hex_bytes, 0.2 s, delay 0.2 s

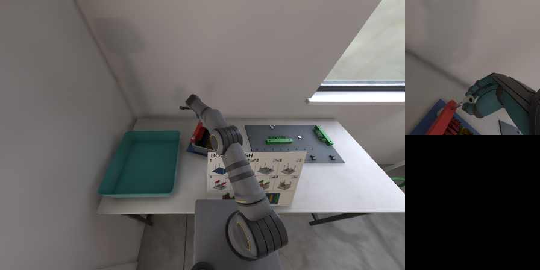R -19 595 663, 1 100 2, 34 -2 94, 13, tips 13 27 104, 20 51 106, 5 53 105. Base. Head 0 50. Camera 749, 0 77 64, 100 0 0

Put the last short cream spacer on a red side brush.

7FC7FF81D800800800FFF800800800800800800800800800800800800800800
